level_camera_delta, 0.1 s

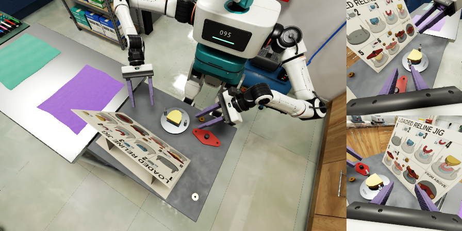R -137 614 369, 11 61 -78, -99 0 -13, 74. L 117 632 290, -73 68 -9, -12 -1 99, 44. Base. Camera 736, 0 89 45, 100 0 0

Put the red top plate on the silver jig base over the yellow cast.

R500500500500500500500 L529525474500510507500 B500500500
